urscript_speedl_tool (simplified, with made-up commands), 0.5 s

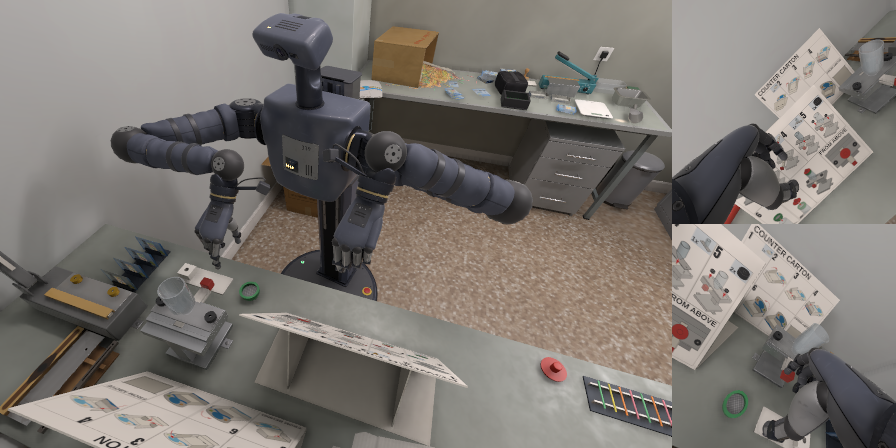R -275 619 504, 0 100 0, -35 0 -94, 50, tips 15 2 125, 15 91 126, 6 44 74, -10 40 66, -22 39 59. L 25 497 387, 0 100 0, 47 0 88, 18, tips 16 -24 124, 15 -70 125, 6 -44 74, -10 -40 66, -21 -39 60. Base. Camera 811, 0 72 70, 100 0 0

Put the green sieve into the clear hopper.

right: speedl(in_tool([0.041, -0.006, 0.175, 0.00, 0.00, -0.06]), a=5)
right: rq_move(123)
right: set_thumb([0.000, 0.000, 0.000])
right: set_index([0.000, 0.000, 0.000])
right: set_middle([0.000, 0.000, 0.000])
right: set_ring([0.000, 0.000, 0.000])
right: set_little([0.000, 0.000, 0.000])
left: speedl(in_tool([0.000, 0.000, 0.000, 0.00, 0.00, 0.00]), a=5)
left: rq_move(206)
left: set_thumb([0.000, 0.000, 0.000])
left: set_index([0.000, 0.000, 0.000])
left: set_middle([0.000, 0.000, 0.000])
left: set_ring([0.000, 0.000, 0.000])
left: set_little([0.000, 0.000, 0.000])
set_base([0.000, 0.000, 0.000])
